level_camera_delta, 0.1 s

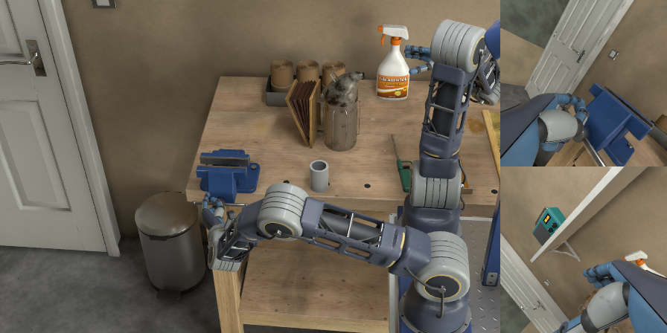R 361 1065 1673, -100 0 6, 6 -8 100, 81, tips 13 -10 103, 18 89 104, 3 90 105, -11 90 102. L -158 1363 1468, 46 13 88, 89 -4 -46, 0, tips 28 -66 80, 24 -93 102, 4 -34 54, -8 -32 49. Camera 2328, -4 64 76, 100 6 0

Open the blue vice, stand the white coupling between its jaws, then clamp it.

R500500500500500500500 L486520525499500501500t500500501i500500500m500500500r500500500
